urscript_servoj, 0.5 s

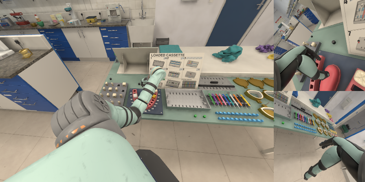R joints 36 -13 18 131 59 -164 56, 439 -224 1041, 0 0 -100, 100 0 0, 81, tips 13 -10 103, 18 89 104, 3 90 105. L joints 30 11 23 87 17 -141 130, 445 464 882, 1 0 -100, 29 -96 1, 26, tips 13 -13 104, 13 -66 106, 5 -36 63. Torso joints 301. Base. Head 52 45. Camera 79 65 1429, 39 55 -74, 78 -62 -5
servoj([0.6237, -0.2264, 0.3212, 2.2839, 1.0246, -2.8708, 0.9812]) # right
rq_move(0) # right
set_thumb([0.013, -0.010, 0.103]) # right
set_index([0.018, 0.089, 0.104]) # right
set_middle([0.003, 0.090, 0.105]) # right
servoj([0.5221, 0.1882, 0.4010, 1.5258, 0.2934, -2.4679, 2.2766]) # left
rq_move(173) # left
set_thumb([0.013, -0.013, 0.104]) # left
set_index([0.013, -0.066, 0.106]) # left
set_middle([0.005, -0.036, 0.063]) # left
set_torso([0.301])
set_base([0.000, 0.000, 0.0000])
set_head([0.8992, 0.7838])

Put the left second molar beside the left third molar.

servoj([0.6240, -0.2245, 0.3203, 2.2824, 1.0242, -2.8692, 0.9817]) # right
servoj([0.1720, 0.3765, 0.3597, 1.8644, 0.5483, -2.2962, 1.9199]) # left
set_middle([0.005, -0.036, 0.062]) # left
set_base([0.000, 0.000, -0.0002])
set_head([0.8981, 0.7841])
